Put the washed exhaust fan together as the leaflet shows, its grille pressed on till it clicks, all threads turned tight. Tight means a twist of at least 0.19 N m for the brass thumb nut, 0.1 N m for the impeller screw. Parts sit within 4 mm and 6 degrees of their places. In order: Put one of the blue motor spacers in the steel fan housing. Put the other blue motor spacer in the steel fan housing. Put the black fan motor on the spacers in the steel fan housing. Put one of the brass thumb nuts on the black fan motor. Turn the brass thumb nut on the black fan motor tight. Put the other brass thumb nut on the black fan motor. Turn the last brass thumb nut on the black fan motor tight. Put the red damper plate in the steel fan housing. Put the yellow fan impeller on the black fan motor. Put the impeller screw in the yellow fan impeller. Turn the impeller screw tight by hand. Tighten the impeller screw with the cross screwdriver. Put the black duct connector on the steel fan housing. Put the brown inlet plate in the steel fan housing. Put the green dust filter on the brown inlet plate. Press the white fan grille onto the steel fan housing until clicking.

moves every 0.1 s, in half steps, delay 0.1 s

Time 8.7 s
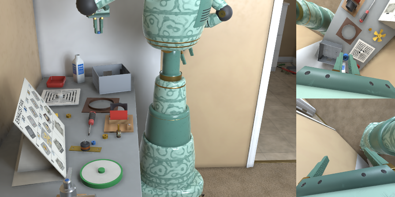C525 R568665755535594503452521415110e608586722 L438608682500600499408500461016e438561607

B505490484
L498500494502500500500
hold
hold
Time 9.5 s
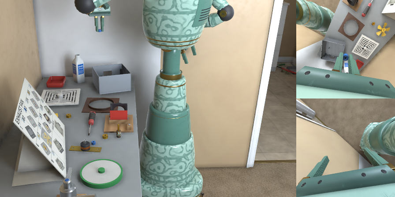C525 R571665757535594502448521417110e610586724 L438608690500600500407500464016e434561617

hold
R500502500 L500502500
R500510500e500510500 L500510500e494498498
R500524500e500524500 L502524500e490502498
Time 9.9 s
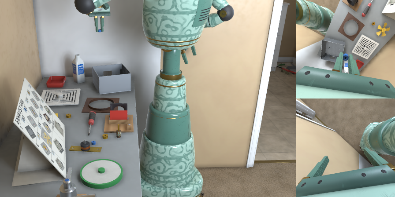C525 R571666757535594502448521417110e610587724 L438609690500600500407500464016e434560617

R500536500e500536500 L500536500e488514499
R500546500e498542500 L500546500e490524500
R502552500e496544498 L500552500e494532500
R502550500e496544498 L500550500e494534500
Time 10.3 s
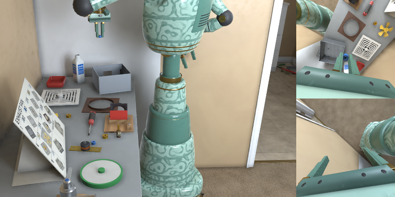C525 R571674757535594502448521417110e610593724 L438618690500600500407500464016e432563617

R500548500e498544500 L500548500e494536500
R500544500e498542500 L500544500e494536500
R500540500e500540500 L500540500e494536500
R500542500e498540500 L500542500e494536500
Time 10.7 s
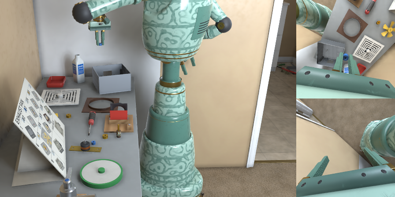C525 R571685757535594502448521417110e609603724 L438628690500600500407500464016e431571617

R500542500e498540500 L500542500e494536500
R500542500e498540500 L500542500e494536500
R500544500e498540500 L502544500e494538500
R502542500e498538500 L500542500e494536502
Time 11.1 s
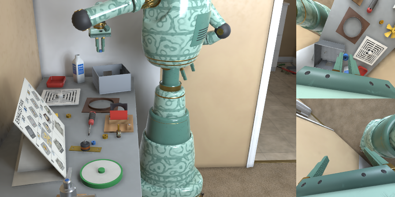C525 R571694757535594502448521417110e609611724 L438638690500600500407500464016e430579617

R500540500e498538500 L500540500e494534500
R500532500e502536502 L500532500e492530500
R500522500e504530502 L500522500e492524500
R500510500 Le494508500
